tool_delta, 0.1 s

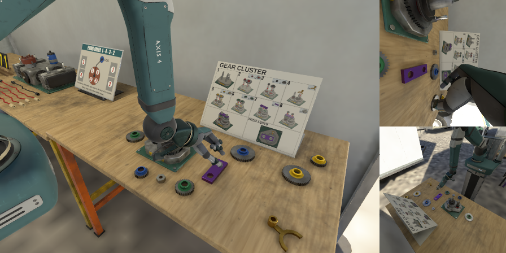R 83 416 488, 66 74 -17, 27 -2 96, 21, tips 15 21 125, 15 72 126, 6 44 74. Base. Camera 529, -1 53 85, 100 2 0

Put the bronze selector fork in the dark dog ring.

R477472541510505511499t501501499i501499499m500500500
